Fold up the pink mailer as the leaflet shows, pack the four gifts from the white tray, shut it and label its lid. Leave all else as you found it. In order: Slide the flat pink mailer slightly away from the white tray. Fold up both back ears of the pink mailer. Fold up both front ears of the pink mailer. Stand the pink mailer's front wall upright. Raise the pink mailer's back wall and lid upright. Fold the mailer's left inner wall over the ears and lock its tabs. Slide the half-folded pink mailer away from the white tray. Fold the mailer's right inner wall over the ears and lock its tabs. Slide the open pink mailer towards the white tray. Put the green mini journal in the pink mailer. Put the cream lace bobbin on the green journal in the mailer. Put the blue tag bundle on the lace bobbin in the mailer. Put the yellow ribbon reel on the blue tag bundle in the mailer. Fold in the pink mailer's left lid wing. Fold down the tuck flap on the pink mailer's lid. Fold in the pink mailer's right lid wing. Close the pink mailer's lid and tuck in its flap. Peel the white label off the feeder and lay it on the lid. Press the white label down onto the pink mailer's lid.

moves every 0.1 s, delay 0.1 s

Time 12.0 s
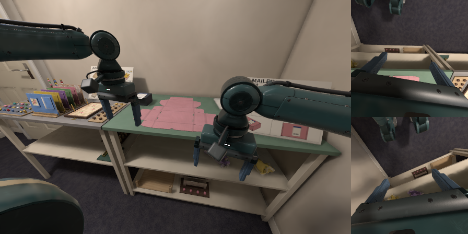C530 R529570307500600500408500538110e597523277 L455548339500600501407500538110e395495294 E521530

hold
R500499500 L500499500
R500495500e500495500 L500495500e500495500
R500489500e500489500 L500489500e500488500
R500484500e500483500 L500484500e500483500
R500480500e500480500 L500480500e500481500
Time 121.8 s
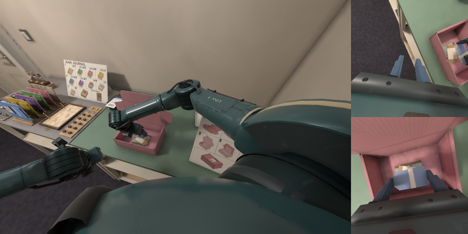C546 R447637356511592537596500473083e511556338 L415614306470587539579500562030e377548237 E467546

R502527509
R501520506
R501511503
R501503501500500500512
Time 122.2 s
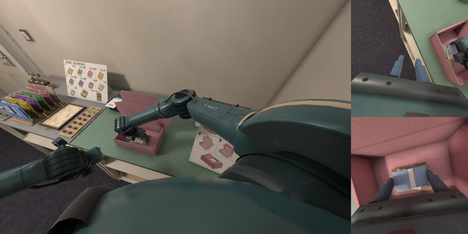C546 R448647359511592538596500473083e509563334 L415614306470587539579500562030e376548237 E467546

R501503500
hold
hold
hold
hold
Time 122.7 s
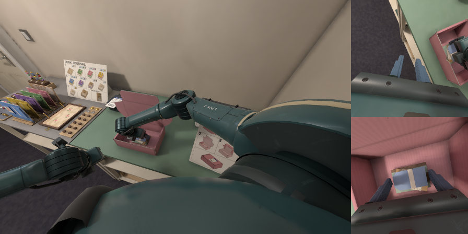C546 R448648359511592538596500473095e508563334 L415614306470587539579500562030e376548237 E467546

R502476495
R507454489500500500479
R518448492
R530452496
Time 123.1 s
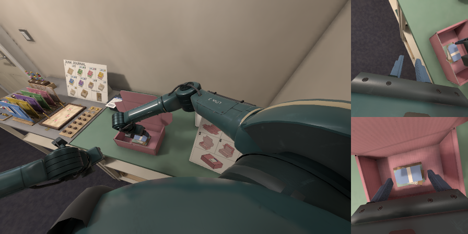C546 R450635356510592538596500473086e512558337 L415614306470587539579500562030e376548237 E467546

R538454500e541468520
R543454502
R545454502500500499500
R545455502
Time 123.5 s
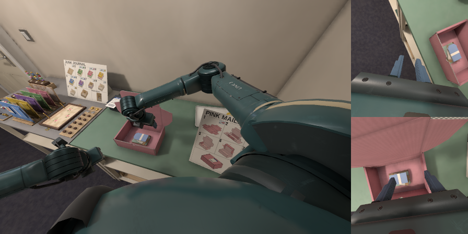C546 R467615356510592538596501473074e530545346 L415615306470587539579500562030e376548237 E467546

R545457502
R544459504
R542466510
R540475517
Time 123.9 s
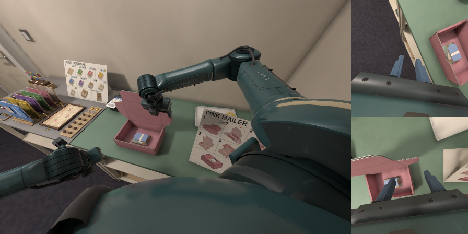C546 R486597357510592538596501473074e551535347 L415615306470587539579500562030e376548237 E467546

R537486525e540491491
R533496532
R530507540
R528516545499500500500
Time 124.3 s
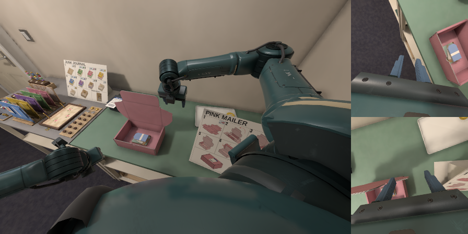C546 R503593372510592537596500473074e571532343 L415615306470587539579500562030e376548237 E467546

R530521545
R533522541
R537522534
R541523527e520504490
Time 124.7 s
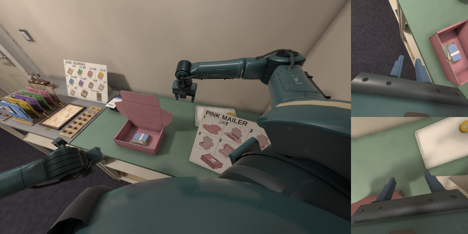C546 R516601388510593536596500473074e577535340 L415615306470587539579500562030e376548237 E467546

R545523520
R548523515500500501500
R550523511
R552523508
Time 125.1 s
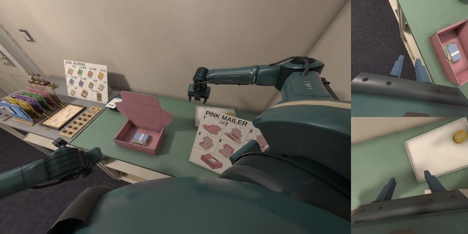C546 R537612396510593536596500473074e587538334 L415615306470587539579500562030e376549237 E467546

R552523508
R552523508
R552524508
R552524508
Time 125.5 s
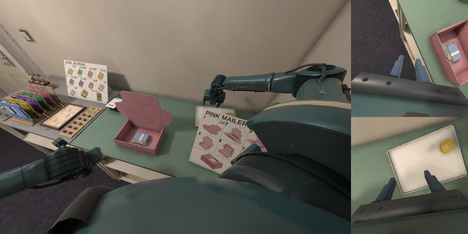C546 R561622399510593536596500473074e596540327 L415615306470587539579500562030e376549237 E467546

R552523508
R551523508
R552523508
R552523508
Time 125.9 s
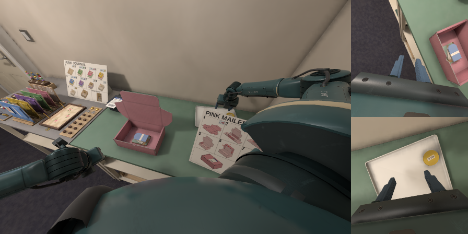C546 R584633402510593536596500473074e600541324 L415615306470587539579500562030e376549237 E467546

R552524508
R548522508e489512509
R529513505501500500500e492508507
R509503502
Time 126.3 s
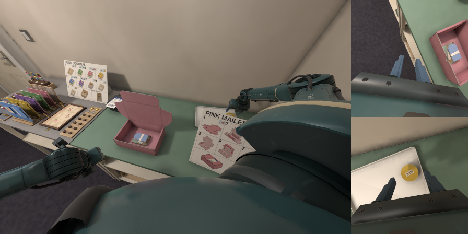C546 R606642405510593536596500473074e597545326 L415615306470587539579500562030e376549237 E467546

R500500500
hold
R499501500500502500496
R498503501501512499500
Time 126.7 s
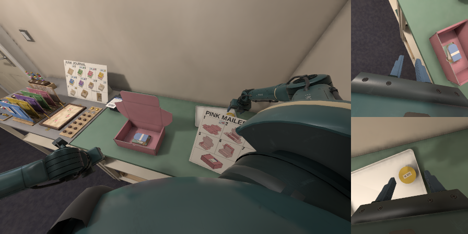C546 R606642406510593536596500472071e596546326 L415615306470587539579500562030e376549237 E467546

R496506502502523498500
R495507503502527498500
R496507503502528497500
R497507502502528497500
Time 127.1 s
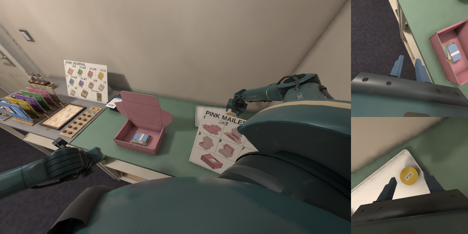C546 R605645407524591533582499443070e592547329 L415615306470587539579500562030e377549237 E467546

R496507502503528498500
R497509501503524498500
R498511501502519498500
R501513501501511499500
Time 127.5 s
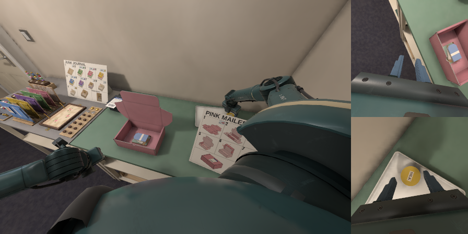C546 R604648407539589525555499416070e583552335 L415615306470587539579500562030e377549237 E467546

R503515501500504500500
R503510501
R500503501500500500478
R500500500
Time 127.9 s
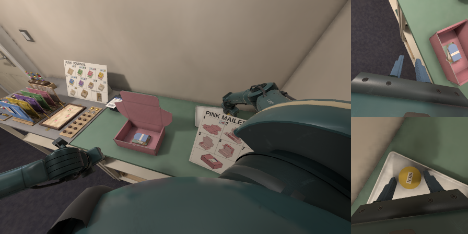C546 R604653408541588522549499413068e577559337 L415615306470587539579500562030e376549237 E467546

R501500499
R501500499
hold
hold
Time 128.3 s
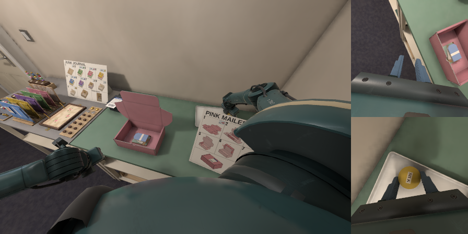C546 R604653408541588523549499413055e577558336 L415615306470587539579500562030e377549237 E467546

R500500500500500500492
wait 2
R493482497
R485463495500499500500
R476456492
R467457490500499500500
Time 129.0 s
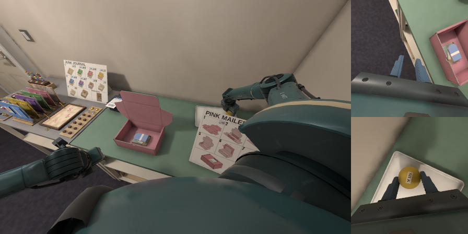C546 R600643406541588523550500413055e583550336 L415615306470587539579500562030e376549237 E467546

R459458490500498500500
R455458490e508481497
R455458490499499499500e502482500
R455459489499498499500
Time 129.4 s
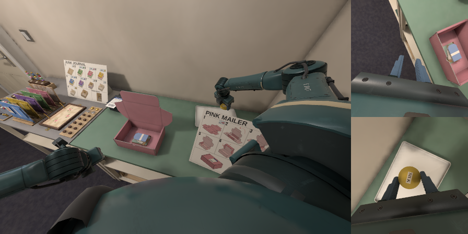C546 R581624402540588524551500414055e590539332 L415615306470587539579500562030e376549237 E467546

R454460488500497500500
R454462487500497500500
R453465484499497500500
R452469481499497500500
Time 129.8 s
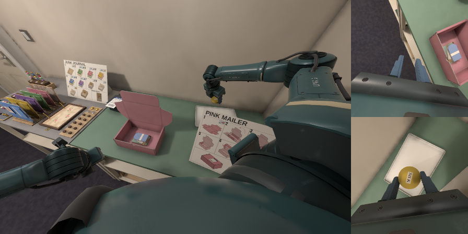C546 R561607397540588526555500416055e590534333 L415615306470587539579500562030e376548237 E467546

R452473479500496500500
R452476476500494500500e482488510
R452479473499493500500
R452482470499493500500
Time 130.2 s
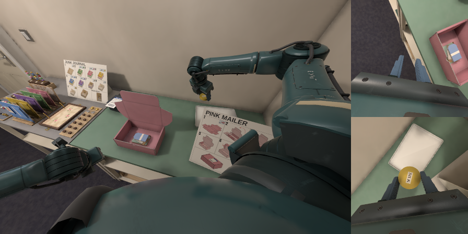C546 R539595387537588529561500421055e584529336 L415614306470587539579500562030e376548237 E467546

R452487467500493500500
R451490466500492500500
R451492465499491500500
R451495466499492500500e463490511
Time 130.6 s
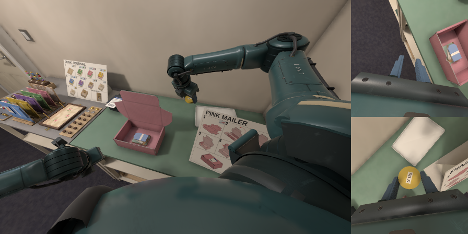C546 R517589373534588533570500429055e572526342 L415614306470587539579500562030e376548237 E467546

R452500469500493500500
R453504473500493500500
R454510477499494500500
R455515481499495501500
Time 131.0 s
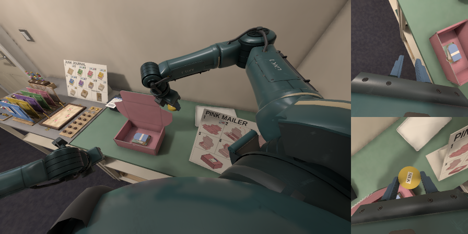C546 R495589360530588536578499437055e554523346 L415615306470587539579500562030e377548237 E467546

R456521485500496501500
R457526489
R458532493500498501500e456516495
R459537496
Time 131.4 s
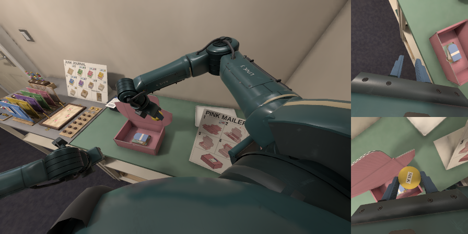C546 R473602354528588538581499441055e528531346 L415615306470587539579500562030e377549237 E467546

R460540499
R460542501
R460543502
R462543502
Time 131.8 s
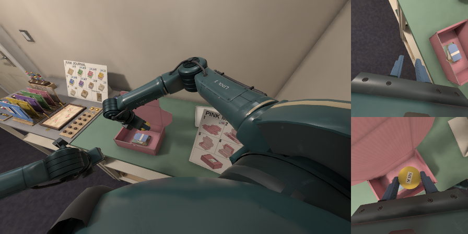C546 R455621353528588538581499441055e509544339 L415615306470587539579500562030e377549237 E467546

R469542504
R479540507
R493536511
R503532512
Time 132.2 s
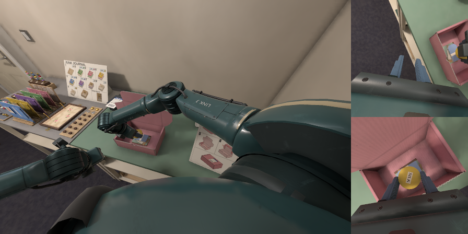C546 R446636355528588538581499442055e499554331 L415615306470587539579500562030e377549237 E467546

R506525510500500500500
R504518506
R502509503
R501503501500500500513
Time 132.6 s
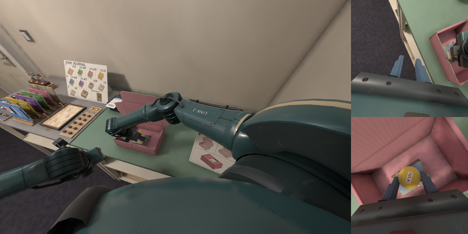C546 R448646359528588538581499442055e497561327 L415615306470587539579500562030e377549237 E467546

R501500501
hold
hold
hold
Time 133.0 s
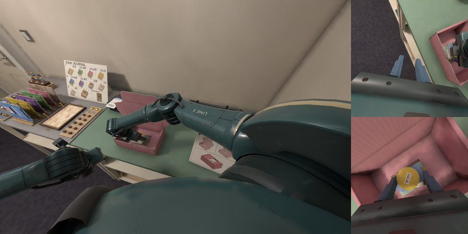C546 R448647359528588538581499442068e497562327 L415615306470587539579500562030e377549237 E467546

hold
R496481493
R494463486498498501500
R504459483492493504500
R517462482486489506500
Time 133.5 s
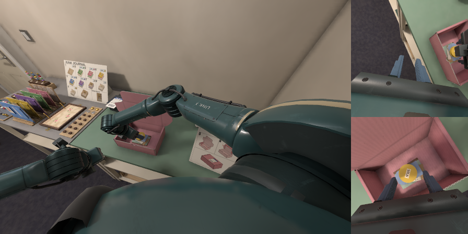C546 R447636355525590536583499444068e499556330 L415615306470587539579500562030e377549238 E467546

R526464482484487508500
R530466480483486508500e556476527
R528468477483486508500e551481519
R522473476484488507500e544487512
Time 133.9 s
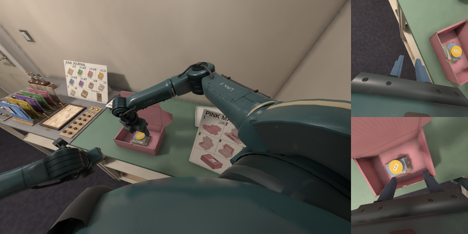C546 R458621346509598517592499462068e521544344 L415615306470587539579500562030e376549237 E467546

R513484482488493505500
R504494490493498502500
R501500495496500500500
hold
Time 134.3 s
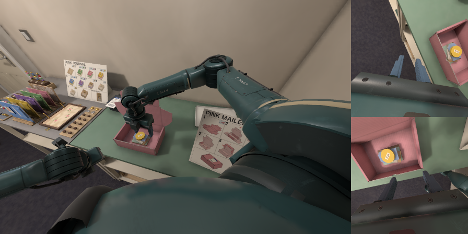C546 R462614339501600503595500470068e533540347 L415615306470587539579500562030e376548237 E467546

hold
hold
R500500500 B500501499
B501503496
B503507492
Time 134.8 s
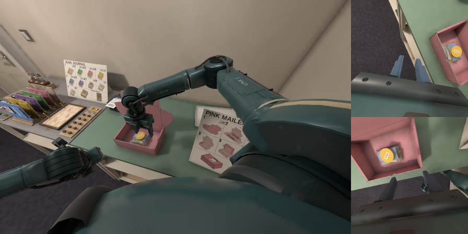C546 R462614339501600502595499470068e534541347 L415615306470587539579500562030e376548237 E467546

B504511488
B505514484
B506517481
B507520477
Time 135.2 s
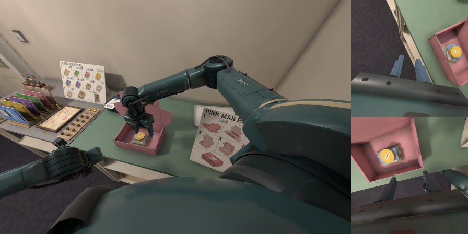C546 R462614339501600502595499470068e533541346 L415615306470587539579500562030e375548238 E467546

B508523473
B510526470
B511529468
B511531465
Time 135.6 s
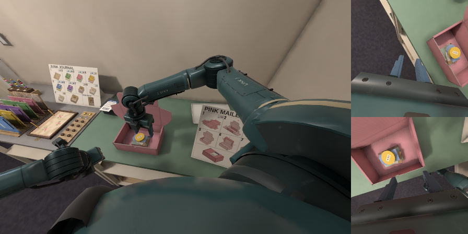C546 R462614339501600502595500470068e533541347 L415615306470587539579500562030e376548237 E467546

B512532463
B513533461
B514535459
B514536458
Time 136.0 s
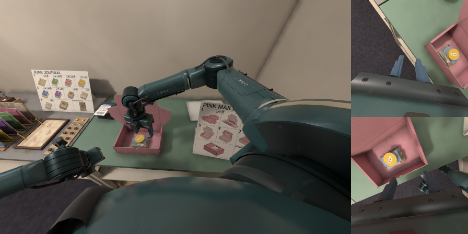C546 R462614339501600502595500470068e534541347 L415615306470587539579500562030e376548238 E467546

B514537457
B514538457
B515538457
B515537457
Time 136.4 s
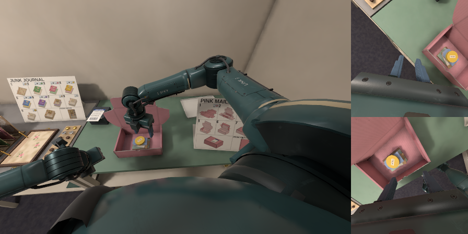C546 R462614339501600502595500470068e534541347 L415615306470587539579500562030e376548237 E467546

B514536458
B513535459
B513534461
B512532463
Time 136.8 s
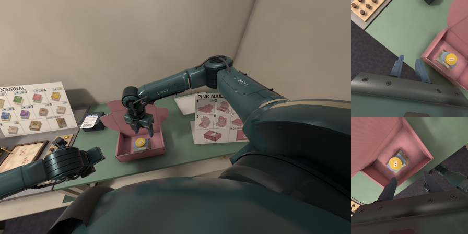C546 R462614339501600502595499470068e534541347 L415615306470587539579500562030e376548237 E467546

B511530465
B511529467
B510527470
B509523473
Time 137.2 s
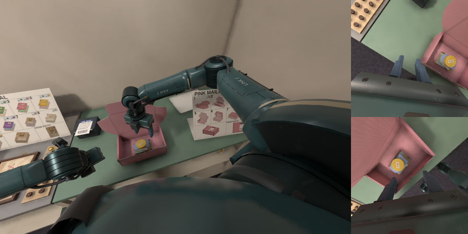C546 R462614339501600502595500470068e534541347 L415615306470587539579500562030e376548237 E467546

B507520476
B506517480
B505514484
B504511488
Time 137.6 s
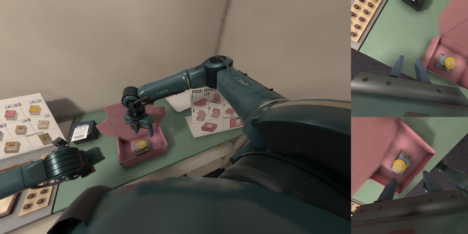C546 R462614339501600502595499470068e534541347 L415615306470587539579500562030e376548237 E467546

B503508491
hold
hold
hold
